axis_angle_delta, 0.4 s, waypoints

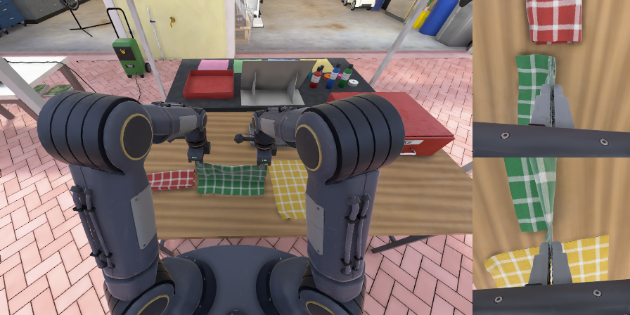R 453 -102 131, 0 -5 -100, 100 -5 0, 3. L 464 143 132, 0 6 -100, 100 -5 0, 2. Base. Head 0 52. Camera 48 0 693, 62 0 -78, 0 -100 0

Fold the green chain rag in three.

right position: 2.2 -0.1 -2.1; rotation: 0.21 -0.98 0.06 0.1; gripper: 0.4
left position: 2.2 -0.1 -2.2; rotation: -0.20 -0.98 -0.07 0.2; gripper: 0.0
base: 0.0 0.0 0.0
